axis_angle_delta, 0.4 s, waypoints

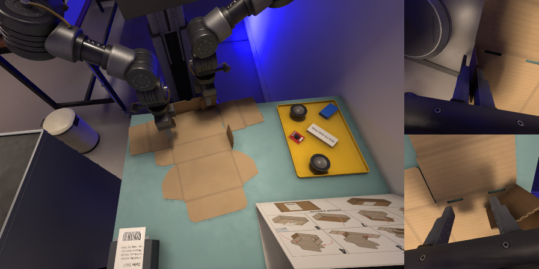R 515 -145 892, -1 0 -100, -100 9 1, 58. L 451 37 892, 1 0 -100, 100 -7 1, 9. Base. Camera 944 -91 1522, -49 8 -87, 31 95 -9

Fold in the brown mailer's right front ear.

right position: -2.6 3.7 0.0; rotation: 0.19 -0.77 -0.60 0.3
left position: 0.0 -0.1 0.0; rotation: -0.19 0.71 -0.68 0.6; gripper: 0.0
base: 0.0 0.0 0.0
